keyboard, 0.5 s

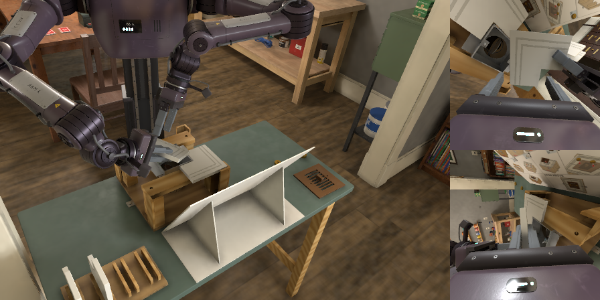R -112 603 720, 61 50 61, -28 86 -42, 11. L -134 589 814, -27 87 -41, -16 -47 -87, 90. Base. Camera 846, 5 62 78, 100 -8 0

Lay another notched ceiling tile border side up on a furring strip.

R> x11 L> a7 f22 s13 k1 z7
